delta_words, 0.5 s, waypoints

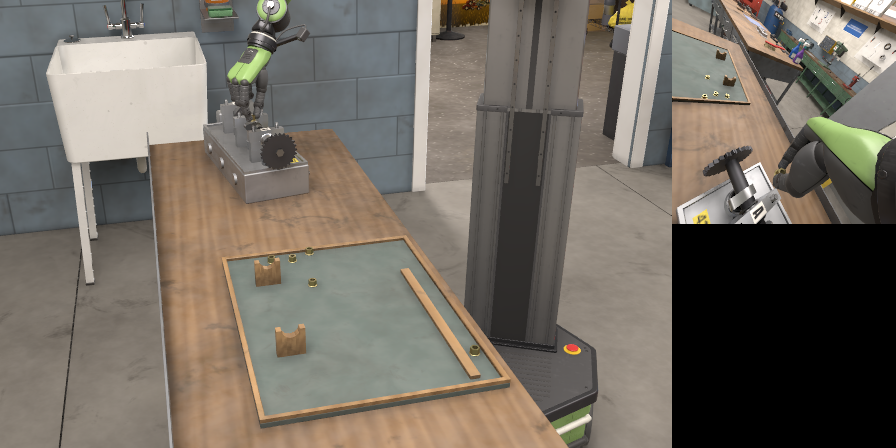R -186 515 1639, 0 100 0, -58 0 -81, 1, tips 16 35 124, 16 58 125, 6 45 62, -10 42 56. Base. Camera 1562, -1 43 90, 100 1 0

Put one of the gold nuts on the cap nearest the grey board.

R right 1 up 1 near 4 tipaway 0 close 1t501511497i502489496m500500500r500500500 B495500481
